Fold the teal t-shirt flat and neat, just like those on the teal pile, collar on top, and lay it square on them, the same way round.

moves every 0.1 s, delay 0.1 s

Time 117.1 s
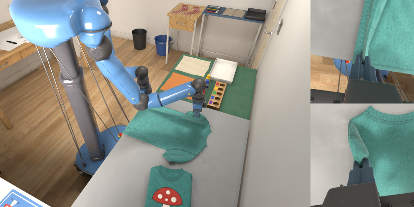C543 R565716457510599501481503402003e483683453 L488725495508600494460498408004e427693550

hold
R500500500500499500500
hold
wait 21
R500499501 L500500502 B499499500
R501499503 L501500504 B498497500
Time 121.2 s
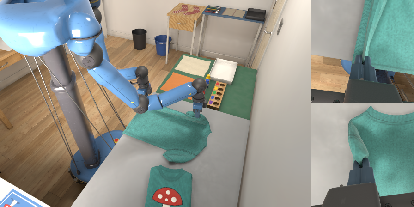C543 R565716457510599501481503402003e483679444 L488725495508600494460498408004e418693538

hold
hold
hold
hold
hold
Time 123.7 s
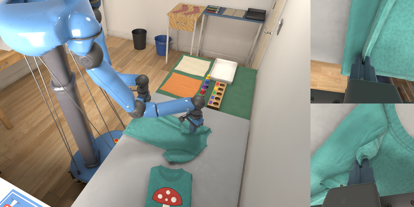C543 R558733443500600500555500417003e478682438 L484733488500600500460500409004e422693534

hold
R500495502 L500498501
R501491503 L500496501
R503487505 L501494502
R503484507 L501493504
R504484508 L501494504
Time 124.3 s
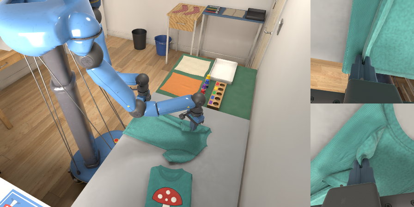C543 R559728445500600500555500416003e479682439 L485731489500600500460500409004e422693534

R504487509 L501495504
R505490511 L502495505
R505493512 L503496506
R506496515 L503498506
R508497518 L503498507
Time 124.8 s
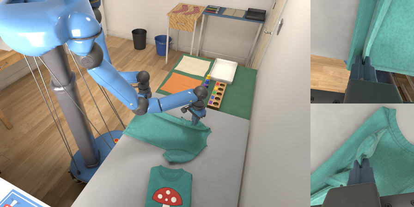C543 R561723451500600500555500416003e483680441 L486728492500600500460500409004e422693534

R508497518 L503498507
R506498515 L502499506
R504500509 L501500503
R501503502 L500501501
R500507499 L499503499
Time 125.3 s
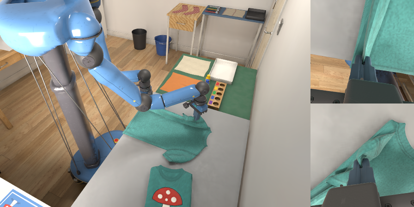C543 R565722458500600500555500416003e487677445 L487728494500600500460500409004e422693535

R498511496 L499505498
R497515493 L499507497
R496518492 L498509496
R496517491 L497508495
R497512492 L498505496
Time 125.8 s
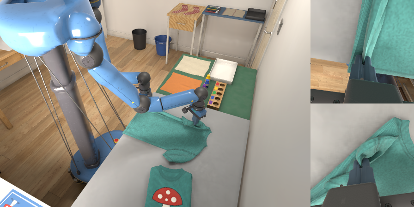C543 R563730455500600500555500416003e485678443 L486732493500600501460500409004e421693535

R498506495 L499502498
hold
hold
L500500500
hold
hold
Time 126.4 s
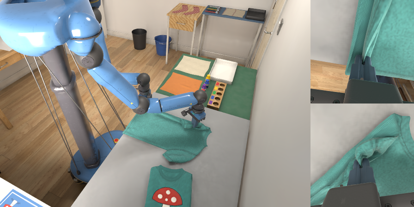C543 R563732453500600500555500416003e483679442 L486733492500600500460500409004e421693535

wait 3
R500494501500503500500 L500498502
R500487502500507500500 L501496503
R502481504500512500500 L502494505
R502478506500515501500 L502492506
R503482507500517501500 L503493506
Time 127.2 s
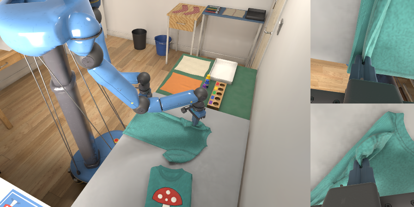C543 R563727454501600500545500411003e484679443 L486731493500600500460500409004e421693535

R504487507500517500500 L503496506
R504492509500517500500 L502497506
R504495510500518500500 L502498506
R505497512500518500500 L503499506
R506497513500518500500 L503499506
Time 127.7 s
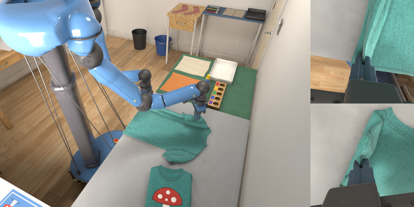C543 R565721459500600500514500401003e487676445 L488729497500600500460500409004e422693535

R506498514500518500500 L503499506
R506498514500518499500 L502499506
R506498514500518499500 L502499506
R506499514500518500500 L502499506
R506500514500518500500 L502500505
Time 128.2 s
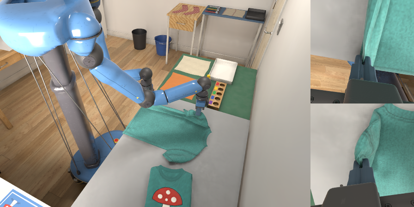C543 R568720467500600500479500402003e491673449 L489729500500600500460500408004e422693536

R506502513501518500500 L502501505
R506503513501518500500 L502501505
R505505513500518500500 L502501505
R505507513500518500500 L502501505
R506509513500518499500 L502501505
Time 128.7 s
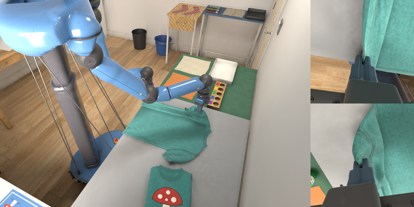C543 R571722474500600500447500415003e495669452 L491729503500600500460500409004e422693536

R506511513500518500500 L502502504
R505510512500517500500 L501502504
R504509510500514500500 L501502503
R503507507500510499500 L501501502
R501503504500505499500
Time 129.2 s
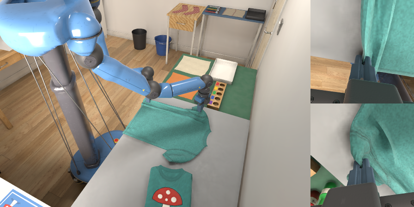C543 R574727481500600500423500437003e499664456 L492730505500600500460500409004e421693537

R500500501500502500500
L500500500
hold
hold
R500500500
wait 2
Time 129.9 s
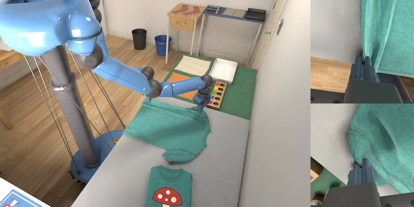C543 R575728482500600500420500441003e499664457 L492730506500600500460500409004e421693537

R501501502500504500500 L500501502
R502503504500508500500 L501503504
R503506506500512500500 L502504506
R503507508500515500500 L503505508
R503507509500516500500 L504506509
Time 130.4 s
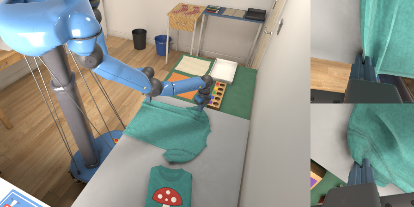C543 R576730483500600500413500450003e501662458 L492731507500600500460500408004e421693537

R503507508500516500500 L504506508
R503506507500513499500 L502504506
R502504505501509499500 L501503505
R501502502501505500500 L501501503
hold
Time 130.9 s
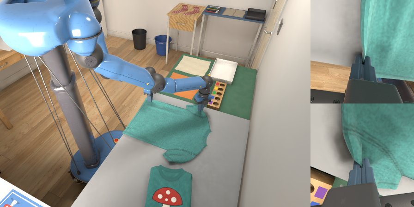C543 R577733488500600500404500474003e504657461 L494734511500600500460500409004e421693538

hold
hold
R499497498500496500500 L499498499
R497493495500492500500 L499497497
R496490492500487500500 L498496496
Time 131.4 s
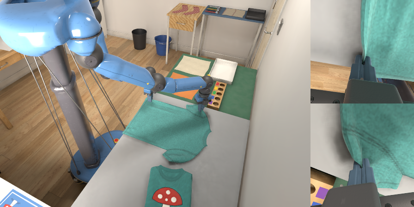C543 R577733487500600500404500473003e504657460 L494734511500600500460500409004e421693538

R495488490500483500500 L497494495
R495488489499482500500 L497494494
R494490488499483500500 L497495494
R494493488500482500500 L497496494
R495495488500482500500 L497496494
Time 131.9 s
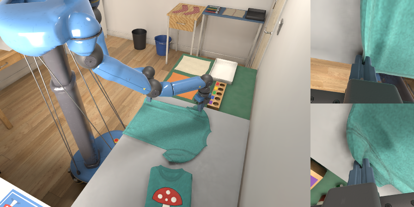C543 R575727482500600500416500445003e499664457 L493731508500600500460501409004e421693537

R494495487500482501500 L497497493
R494495487500482501500 L497498493
R494497487500482500500 L497498493
R494497487500482500500 L497497493
R493498486499482500500 L497498493
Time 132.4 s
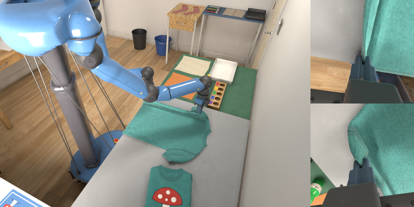C543 R572725475500600501440500420003e495669453 L491730505500600500460501408004e421693537

R494498487500482500500 L496499493
R494499487500482500500 L496499493
R495499487500482500500 L497499493
R494500487500482500500 L498500494
R494501488500482500500 L497501494
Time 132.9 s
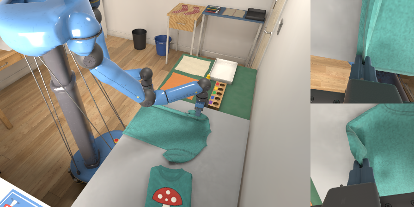C543 R568724467500600500471500404003e491673449 L489729501500600500460501409004e421693536

R495503488499482500500 L497501494
R495504488499482500500 L497501494
R495504488500482500500 L498501494
R494504488500482500500 L498501495
R494505487500482500500 L497502495
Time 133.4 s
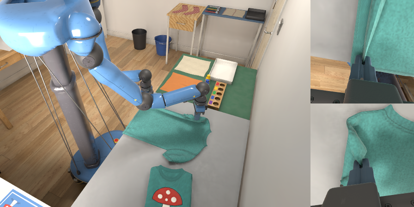C543 R566725460500600500506500400003e488676446 L488730497500600500460500408004e421693536

R494506487500482500500 L497503494
R494508488500482500500 L497503494
R495509488500483500500 L497503495
R496508490500486500500 L498503496
R496506493499490500500 L499502497
